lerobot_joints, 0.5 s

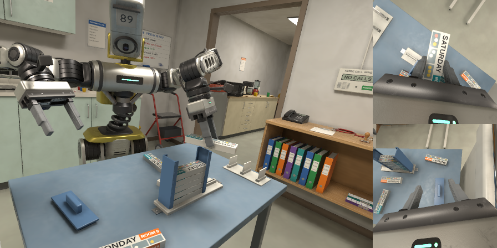R joints 119 89 -109 130 -94 55 16, 430 -279 1067, 62 32 -72, 47 -88 0, 66. L joints 115 9 -117 72 -84 78 92, 577 78 1052, 36 23 -91, 53 -85 0, 41. Torso joints 418. Base. Camera 989 -334 1232, -77 59 -24, 57 81 13
{"right_j1.pos": 119.5, "right_j2.pos": 89.0, "right_j3.pos": -109.4, "right_j4.pos": 129.7, "right_j5.pos": -94.4, "right_j6.pos": 54.6, "right_j7.pos": 15.9, "right_grip.pos": 60, "left_j1.pos": 115.2, "left_j2.pos": 8.8, "left_j3.pos": -116.9, "left_j4.pos": 72.3, "left_j5.pos": -84.4, "left_j6.pos": 77.8, "left_j7.pos": 91.8, "left_grip.pos": 37, "t1.pos": 417.9, "forward.pos": 0.0, "left.pos": 0.0, "turn_left.pos": 0.0}

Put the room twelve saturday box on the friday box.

{"right_j1.pos": 119.5, "right_j2.pos": 89.0, "right_j3.pos": -109.4, "right_j4.pos": 129.7, "right_j5.pos": -94.4, "right_j6.pos": 54.6, "right_j7.pos": 15.8, "right_grip.pos": 60, "left_j1.pos": 112.3, "left_j2.pos": -5.7, "left_j3.pos": -117.8, "left_j4.pos": 52.4, "left_j5.pos": -76.0, "left_j6.pos": 94.3, "left_j7.pos": 119.0, "left_grip.pos": 31, "t1.pos": 417.9, "forward.pos": 0.0, "left.pos": 0.0, "turn_left.pos": 0.0}
